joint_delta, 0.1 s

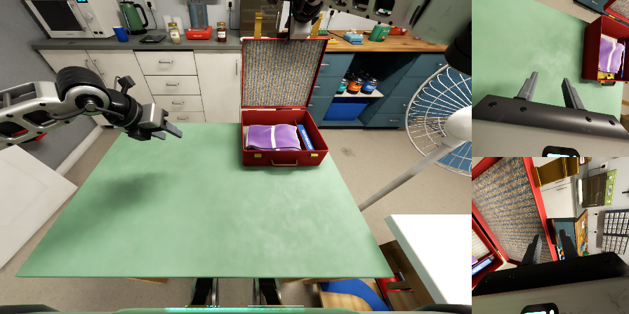R joints 108 19 -104 51 -106 48 -47, 753 -170 347, 83 0 -56, 56 0 83, 36. L joints 72 63 -71 119 -108 66 52, 472 193 161, 45 -31 -84, -14 -95 27, 48. Torso joints 393. Base. Head 0 49. Camera 118 0 463, 66 0 -75, 0 -100 0

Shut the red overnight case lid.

R492490502478504494489500 B500500500
